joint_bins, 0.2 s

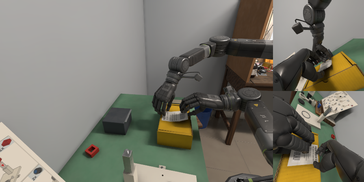R joints 100 26 -101 74 99 -47 -13, 610 -61 92, 5 -8 -100, 53 85 -4, 26, tips 15 26 124, 21 66 125, 4 67 126, -13 67 122, -27 70 109. L joints 60 13 -79 112 -21 -92 78, 522 -39 114, 67 -3 -74, -74 0 -67, 31, tips 16 -24 125, 21 -69 125, 4 -69 125, -13 -69 122, -27 -72 110. Torso joints 237. Base. Camera 618 483 471, 20 -87 -44, -98 -19 -7

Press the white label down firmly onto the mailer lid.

128 128 128 128 128 128 128 75 128 128 128 128 129 128 128 128 128 128 128 128 128 128 128 127 128 124 136 125 119 129 81 128 128 128 128 128 128 128 128 128 128 128 128 128 128 128 128 128 128 128
